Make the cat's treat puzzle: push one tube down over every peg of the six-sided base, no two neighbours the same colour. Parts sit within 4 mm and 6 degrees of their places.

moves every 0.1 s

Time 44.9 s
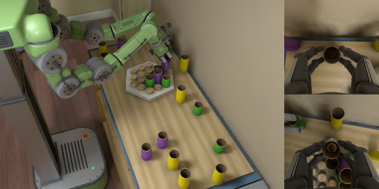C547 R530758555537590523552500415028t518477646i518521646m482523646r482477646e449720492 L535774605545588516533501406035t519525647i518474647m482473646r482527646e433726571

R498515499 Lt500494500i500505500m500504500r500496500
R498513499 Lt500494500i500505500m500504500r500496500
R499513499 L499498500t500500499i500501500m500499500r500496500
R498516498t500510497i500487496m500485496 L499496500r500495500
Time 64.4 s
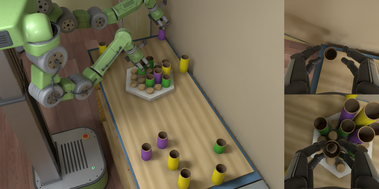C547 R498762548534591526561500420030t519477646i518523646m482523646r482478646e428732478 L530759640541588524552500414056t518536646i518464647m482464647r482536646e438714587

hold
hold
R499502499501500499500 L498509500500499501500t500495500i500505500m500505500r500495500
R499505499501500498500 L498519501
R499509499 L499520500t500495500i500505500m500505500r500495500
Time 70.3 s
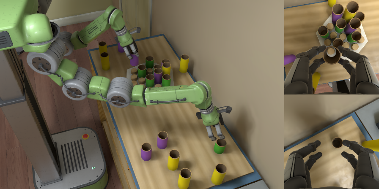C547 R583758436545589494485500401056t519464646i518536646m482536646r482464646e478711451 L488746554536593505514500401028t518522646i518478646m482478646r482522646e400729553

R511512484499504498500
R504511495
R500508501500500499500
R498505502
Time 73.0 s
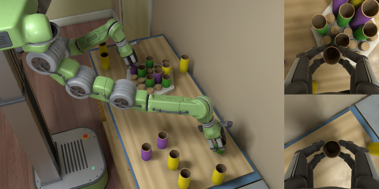C547 R585773432546588491481500402035t519475647i518526647m482525646r482477647e480713449 L487764555537593505513500401028t518522646i518478646m482478646r482522645e394737553

R499486501t500510497i500487496m500488496r500513495 L498511501t500490497i501513497m501514496r501486496
R499482501t500507498i500489497m500490497r500510497 Li501513496m501513496r501486496
R500483502 L498506501t500491498i500515496r500487497
R500487501 L499502501
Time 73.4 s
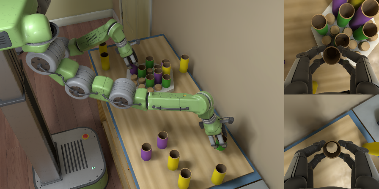C547 R585767432546588491481500402031t519477646i518525646m482523646r482479646e480711449 L487764555537593505513500401027t519522646i518479646m482478645r482522645e394738553

R499492501i500491498 L499501501
hold
hold
hold
R495493504500499500500 Lt500493498i500511496m500510497r500490497
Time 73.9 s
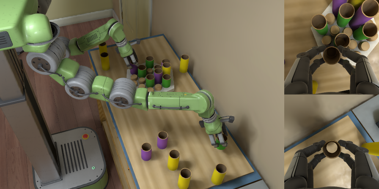C547 R585766432546588491482499402031t519477646i518525646m482523646r482479646e480711449 L487764555537593505513500401027t519522646i518479646m482478645r482522646e394737553

R490488509500498500500 L499501501t500498499i500504499m500503499r500496499
R480486520500495500500 L498500501t500501500i500499500m500499500r500501500
R470486530500493501500t500506498i500489497m500490497r500510497 L498499501t500501500i500499500m500499500r500501500
R464487535500492501500t500508498i500488497m500488497r500512496 L498497501t500502500i500498500m500498500r500502500
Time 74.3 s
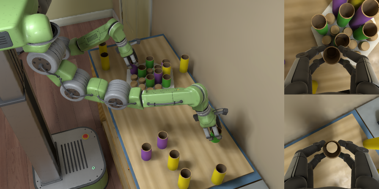C547 R577760440546588494488500401031t519477646i518524646m482523646r482479646e472717453 L487764555536593505513500401031t519524646i518477647m482477646r482524646e394737553

R462488537500491501500i500486496m500487496r500513495 L499493501t500502500i500498500m500498500r500502500
R461491538500490501500 L499483500t500506500i500493500m500494500r500506500
R461493539500490501500t499508497r500513496 L498475501500499500500t500511500i500488500m500489501r500511500
R461494538500490502500 L497473505500497500500
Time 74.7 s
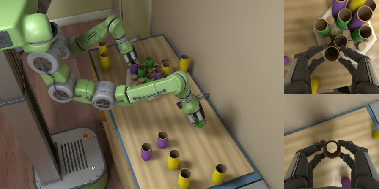C547 R561756456547589500502499400030t519478646i518524646m482523646r482479646e458724458 L487757555536593505514500401044t519531646i518470647m482471646r482530646e396735553

R461494538500490502500 L496475510500495500500m500493501
R461495539500491501500 L492481519501491499500t499502500
R461496539500491501500 L489486528501487498500
R461496538500490502500 L488491532501485498500r500501501
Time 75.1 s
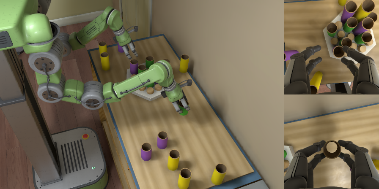C547 R544754473545589506516499401030t518478646i518524646m482523646r482479646e445729463 L484749563537592510527500404056t518536646i518464647m482464647r482536646e396732554

R461497539500490502500 L488494532501484499500
R461498539500490501500 L488496531502484499500
R461498538500490501500 L488498531502484498500
R461498538500490502500 L488499532502484498500
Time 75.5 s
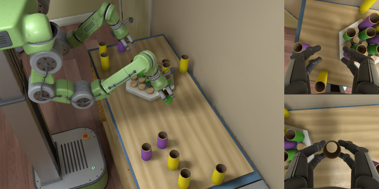C547 R527753490543590512531498405030t518478646i518524646m482523646r482479646e433731465 L479747577535591520549500413056t518536646i518464647m482464647r482537647e393732555

R461499539500490502500 L488500532502484499500
R461500539500490501500 L488501532501484499500
R461501539500490501500 L488503531501485498500
R461502538500490502500 L488504531502485498500
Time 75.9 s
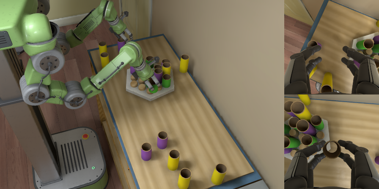C547 R510753507539590518544498410030t518478646i518524646m482523646r482479646e424732466 L474748592531590530568500427056t518536646i518464647m482464647r482537647e392733557

R462503538500490501500 L488506531502484499500
R462504538500490501500 L489508531502484499500
R463507536500491502500 L489511529502485498500
R469511530500493501500 L491515524501488498500
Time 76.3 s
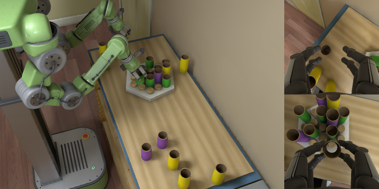C547 R493755523535591522557498418030t518478646i518524646m482523646r482479646e418733466 L469752606525589538584500445056t518536646i518464647m482464647r482537647e391735558

R477514522501494501500 L494517516501492499500
R487513511 L496515508501496500500
R496511503 L498511501
R500507499 L499506499
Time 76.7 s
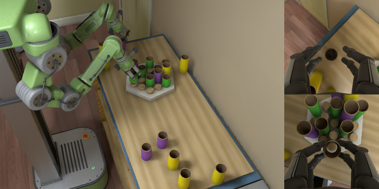C547 R487760530533591524561499421030t518478646i518524646m482523646r482479646e416735465 L467758610523589541588500452056t518536646i518464647m482464647r482537647e390738558

R500504499 L500503499
R499501499 L500501499
hold
hold
